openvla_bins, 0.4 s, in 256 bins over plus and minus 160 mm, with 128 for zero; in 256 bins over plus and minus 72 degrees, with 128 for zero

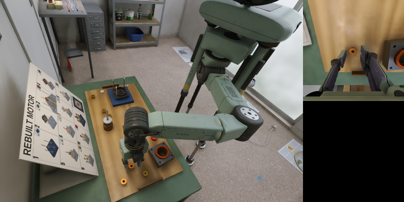R -74 234 599, -13 71 70, 90 -21 38, 36. Base. Camera 646, 14 -71 -69

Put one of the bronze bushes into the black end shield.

128 131 128 128 128 128 77 128 128 128
